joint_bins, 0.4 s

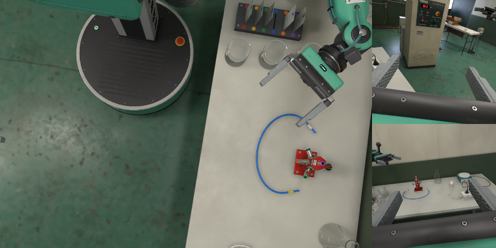R joints 59 28 -26 107 -73 61 -28, 565 -44 455, 8 99 -7, 99 -7 9, 110. L joints 86 135 -85 121 -2 53 -86, 322 523 365, 77 -64 -7, -64 -77 1, 110. Torso joints 645. Camera 489 330 1169, -10 -1 -99, -17 99 0

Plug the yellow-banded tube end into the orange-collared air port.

128 128 128 128 128 128 128 255 127 119 127 128 127 119 128 154 128
